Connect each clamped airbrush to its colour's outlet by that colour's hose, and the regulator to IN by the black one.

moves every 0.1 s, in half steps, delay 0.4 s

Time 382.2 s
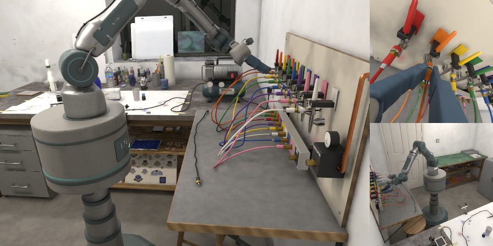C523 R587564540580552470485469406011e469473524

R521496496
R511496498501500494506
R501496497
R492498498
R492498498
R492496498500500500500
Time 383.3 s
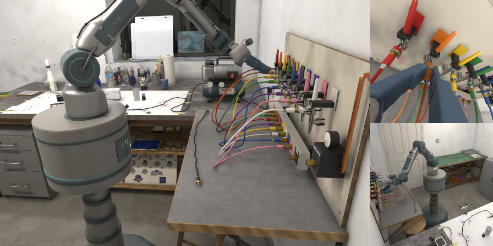C523 R587564540581550470484469406012e468472524

hold
hold
R494496499
R498496497
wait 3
R496496498500500500510
hold
hold
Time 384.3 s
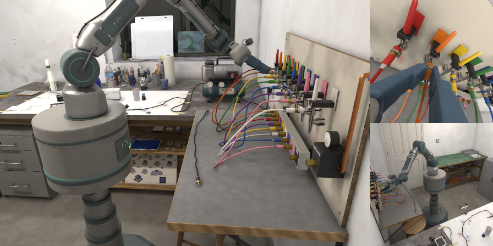C523 R587564540581551470485469406012e468472524

R497498499
R496494498
R486472497
R469452496500502500500
R441448491500506500500
R419458486500512500500
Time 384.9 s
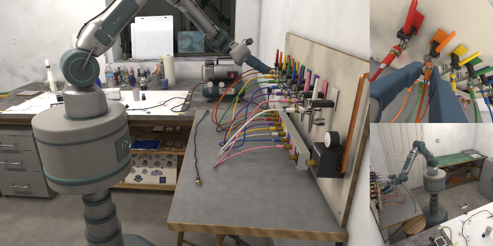C523 R587564540581551470485469406022e468472524

R396466480500516500500
R380472471500522500500
R375482455500526500500
R381494439501530502500
R393510417501532502500
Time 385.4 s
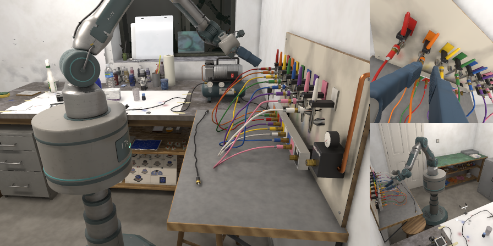C523 R574554538579551466480469407022e459464522

R405522402500534500500
R414530394500534500500
R417532392502534499500
R419532391502534499500
R419534391501534502500
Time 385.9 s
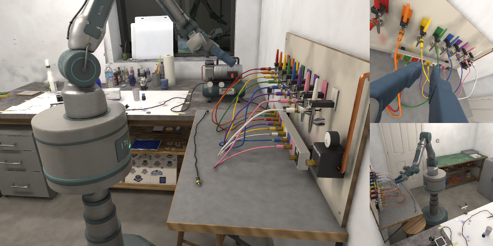C523 R545553523569551449459470414022e444454518

R420536392501536502500
R423542390502536499500
R430550390502536499500
R440558391502536499500
R450566392502536499500
